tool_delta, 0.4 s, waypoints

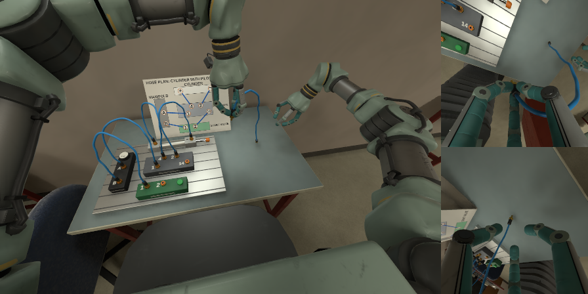R 280 439 554, -43 90 1, 38 19 -90, 43, tips 0 -32 146, 24 14 146, -25 14 146. L 35 254 370, 14 99 1, 41 -7 91, 8, tips 0 12 146, 10 -5 146, -11 -7 146. Base. Head -10 48. Camera 581, 0 75 67, 100 0 0

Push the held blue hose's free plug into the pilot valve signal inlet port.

R493497524494499481502t500501501i502501501m499501501 L501500504500500500492t500487494i483509489m517510489 B500500500
